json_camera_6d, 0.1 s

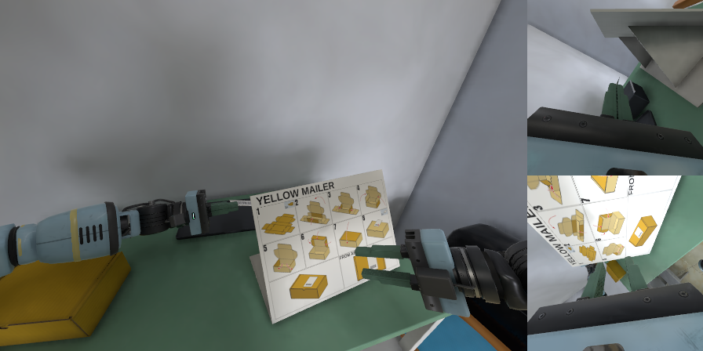R 198 169 339, -72 23 65, 29 96 -1, 34. L -86 89 506, 97 -11 23, 6 98 21, 0. Base. Camera 499, 0 -89 -47
{"right": {"position": [0.198, 0.169, 0.339], "rotation": [0.624, -0.185, 0.759, 0.294, 0.956, -0.009], "gripper": 0.034}, "left": {"position": [-0.086, 0.089, 0.506], "rotation": [0.251, 0.189, -0.949, 0.062, 0.976, 0.211], "gripper": 0.000}, "base": [0.000, 0.000, 0.000]}

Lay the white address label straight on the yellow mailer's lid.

{"right": {"position": [0.197, 0.168, 0.339], "rotation": [0.624, -0.186, 0.759, 0.295, 0.956, -0.009], "gripper": 0.034}, "left": {"position": [-0.087, 0.089, 0.506], "rotation": [0.250, 0.189, -0.950, 0.063, 0.976, 0.211], "gripper": 0.000}, "base": [-0.002, 0.009, 0.009]}
